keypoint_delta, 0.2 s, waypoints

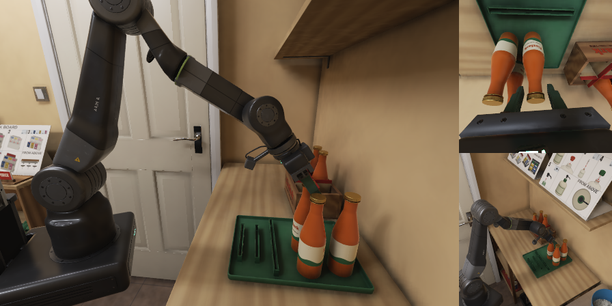R 201 237 457, 58 81 -1, 2 0 100, 48. Base. Camera 414, 0 29 96, 100 1 0

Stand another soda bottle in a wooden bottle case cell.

R499500500 B500500500
